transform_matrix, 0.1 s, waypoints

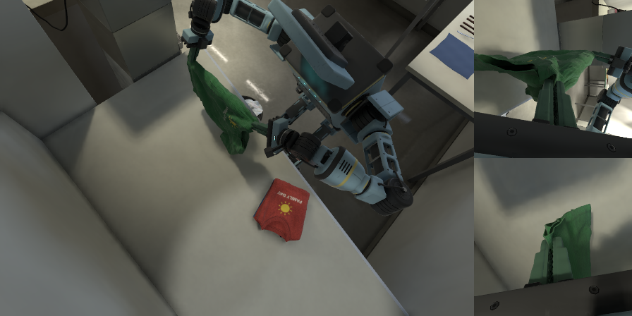R 524 -337 302, 33 2 -95, -94 -5 -33, 3. L 492 59 327, 22 -86 -47, -27 -51 82, 2. Base. Camera 855 373 1117, -28 -29 -92, -83 55 8
right matrix: 0.055 -0.944 0.326 0.524 -0.998 -0.052 0.016 -0.337 0.002 -0.326 -0.945 0.302; gripper: 0.003
left matrix: 0.938 -0.265 0.222 0.492 0.058 -0.513 -0.856 0.059 0.341 0.816 -0.466 0.327; gripper: 0.002
base: 0.000 0.000 0.000

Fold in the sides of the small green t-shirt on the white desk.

right matrix: 0.053 -0.927 0.371 0.537 -0.999 -0.048 0.023 -0.337 -0.003 -0.372 -0.928 0.294; gripper: 0.000
left matrix: 0.937 -0.266 0.225 0.505 0.059 -0.515 -0.855 0.061 0.343 0.815 -0.467 0.317; gripper: 0.001
